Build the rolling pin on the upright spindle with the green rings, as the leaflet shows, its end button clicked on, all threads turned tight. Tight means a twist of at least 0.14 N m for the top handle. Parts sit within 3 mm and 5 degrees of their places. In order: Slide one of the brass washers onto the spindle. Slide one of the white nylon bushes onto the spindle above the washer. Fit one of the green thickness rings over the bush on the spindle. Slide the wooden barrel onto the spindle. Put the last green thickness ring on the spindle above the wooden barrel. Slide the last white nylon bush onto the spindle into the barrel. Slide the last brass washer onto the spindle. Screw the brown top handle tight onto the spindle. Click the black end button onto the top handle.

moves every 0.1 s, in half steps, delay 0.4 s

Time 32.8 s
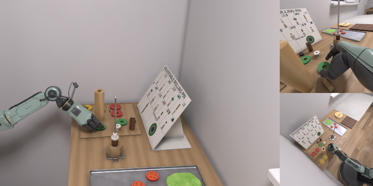C528 R461702548554574540559500419027t519524649i520588650m508553589r487548580e334692518

Ri501497500
Rt500504499i500495498
Rt500510498i501492497m500500496r500500497
Rt500513498i501489497r500500496
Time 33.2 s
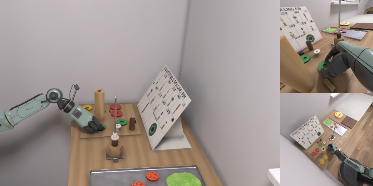C528 R462705549554574540559500419020t520529649i520583650m508553589r487548580e334692518

hold
Rm500500496r500500497
Rr500500497
R500500500m500500496r500500497
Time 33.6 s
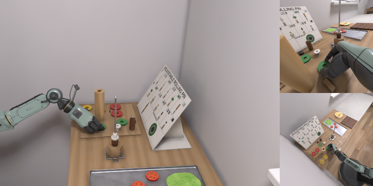C528 R462705549554574540559500419020t520528649i520581650m508553589r487548579e334692518

R500490500m500500496r500501497
R501476497t500511498i501490498r500501497
R503458490500502500500t500507499i501493499m500500496r500501497
R505444481t500506499i501494499m500501497r500501498
